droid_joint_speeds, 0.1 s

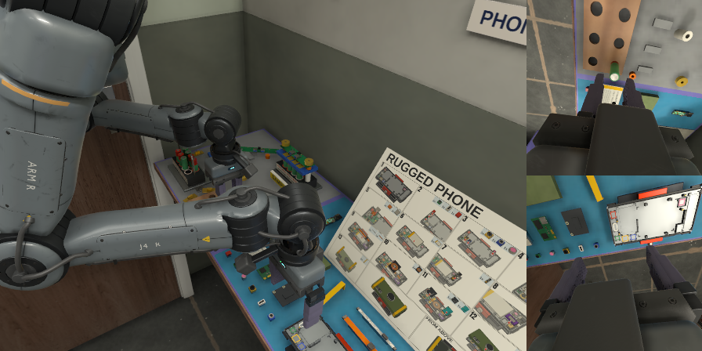R joints -29 -9 17 124 7 -94 -26, 240 -330 926, 0 0 -100, 0 -100 0, 94. L joints -5 8 -49 105 8 -96 131, 275 1 906, 0 0 -100, 100 0 0, 32. Torso joints 607. Base. Camera 0 -640 1497, 40 69 -60, 86 -51 -2

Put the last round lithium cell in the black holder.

[0.00, 0.00, 0.00, 0.00, 0.00, 0.00, 0.00, 0.00, 0.01, -0.02, 0.00, -0.03, 0.00, 0.01, 0.00, 0.66, 0.000, 0.000, 0.000, 0.00]
